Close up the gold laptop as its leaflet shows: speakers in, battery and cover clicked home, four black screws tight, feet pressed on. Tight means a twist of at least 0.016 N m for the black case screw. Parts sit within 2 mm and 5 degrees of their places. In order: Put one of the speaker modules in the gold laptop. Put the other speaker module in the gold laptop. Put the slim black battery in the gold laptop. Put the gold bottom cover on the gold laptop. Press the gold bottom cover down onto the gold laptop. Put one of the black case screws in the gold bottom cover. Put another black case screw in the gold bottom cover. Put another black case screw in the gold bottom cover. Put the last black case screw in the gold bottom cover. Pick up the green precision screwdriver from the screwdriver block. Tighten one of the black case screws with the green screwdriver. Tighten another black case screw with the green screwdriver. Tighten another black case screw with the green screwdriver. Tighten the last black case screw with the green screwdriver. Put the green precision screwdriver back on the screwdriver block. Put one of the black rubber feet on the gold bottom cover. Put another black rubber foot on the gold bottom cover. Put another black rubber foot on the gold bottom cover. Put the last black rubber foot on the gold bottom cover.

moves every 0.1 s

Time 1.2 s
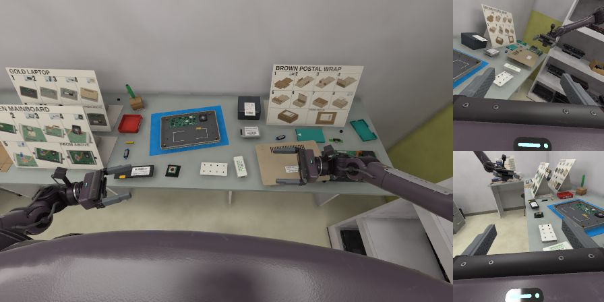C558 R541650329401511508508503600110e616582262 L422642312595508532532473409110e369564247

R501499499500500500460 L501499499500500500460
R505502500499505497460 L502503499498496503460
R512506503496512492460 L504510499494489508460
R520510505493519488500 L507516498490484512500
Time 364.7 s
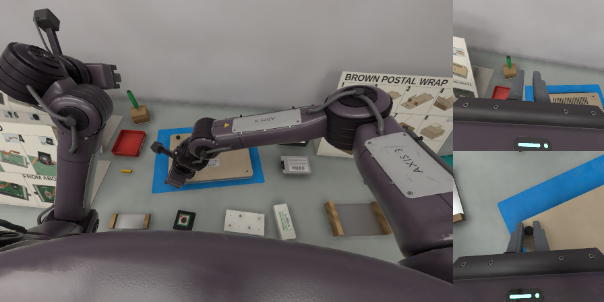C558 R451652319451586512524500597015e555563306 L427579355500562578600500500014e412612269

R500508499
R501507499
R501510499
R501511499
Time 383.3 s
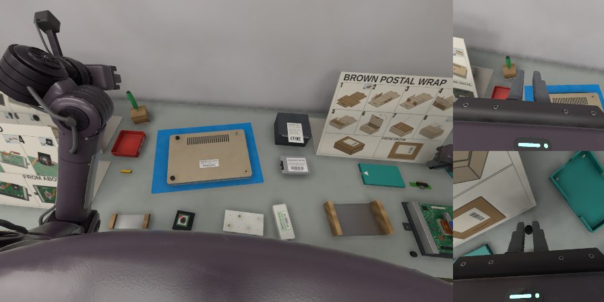C558 R680650329514595528589500455012e625556257 L426579355500562578600500500014e411613269

R470458505500494500500
R464460506500493500500
R456469508500493500500
R451480510500493501500
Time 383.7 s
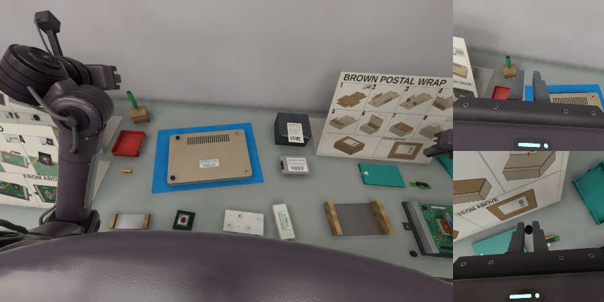C558 R663635333512595530593499464012e628550246 L426579356500562578600500500014e412613269

R448490511500493501500
R446496511500493500500
R445499510500493500500e499497506 Le501501501
R446499510500493501500
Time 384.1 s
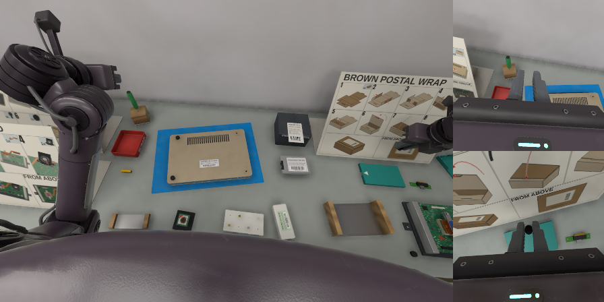C558 R640633338508595531597500474012e628549244 L426579356500562578600500500014e412613269

R446498511500494501500
R446500510500494500500
R446499510500493500500
R446498511500493500500
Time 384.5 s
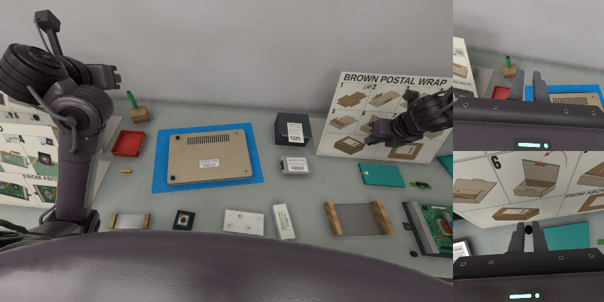C558 R616633343505595531599500484012e627548250 L426579356500562578600500500014e412613269

R446499511500493500500e493496526 Le502501501
R446500510500493500500e491495528
R447498511500494500500
R446499510500494500500
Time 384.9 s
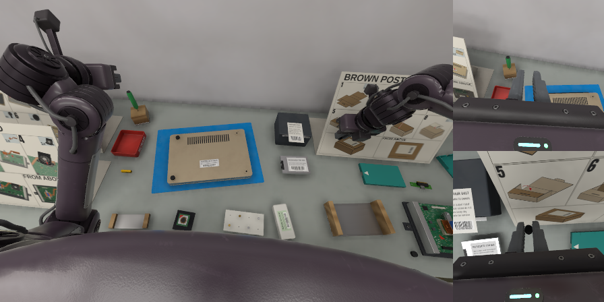C558 R593633349502595531600500494012e624547261 L427579355500562578600500500014e412613269

R446499510500493501500
R447499510500493501500
R447499510500493500500
R447499510500494500500e476497534
